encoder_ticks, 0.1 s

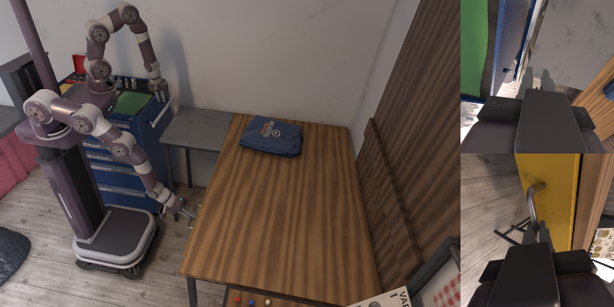R joints -7 105 17 43 9 -36 -93, 598 -147 725, 77 0 -64, 64 0 77, 12. L joints 47 12 44 113 112 -2 -60, 259 417 1011, 8 14 -99, 98 16 10, 20. Torso joints 856. Base. Camera 912 -1004 1865, -13 76 -64, 98 19 3
1974,3246,2246,2537,2146,1641,992,12,2586,2189,2553,3337,3325,2020,1366,20,856,0,0,2048

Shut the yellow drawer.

1972,3258,2234,2524,2145,1655,997,0,2586,2191,2550,3337,3325,2020,1365,20,856,0,0,2048
